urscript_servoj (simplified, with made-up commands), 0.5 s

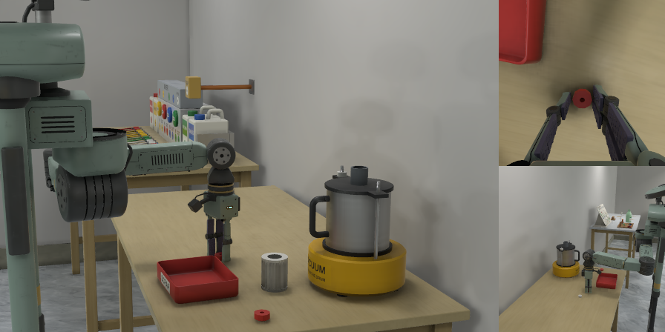R joints -101 86 88 110 93 93 155, 550 340 22, 0 0 -100, -29 96 0, 38. Torso joints 612. Base. Camera 153 -1314 557, 27 95 -19, 96 -27 0
servoj([-1.7689, 1.5076, 1.5322, 1.9219, 1.6145, 1.6296, 2.7003])
rq_move(175)
set_torso([0.612])
set_base([0.000, 0.000, 0.0000])

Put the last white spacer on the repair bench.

servoj([-1.7673, 1.5270, 1.5061, 1.9216, 1.5871, 1.6472, 2.6972])
rq_move(162)
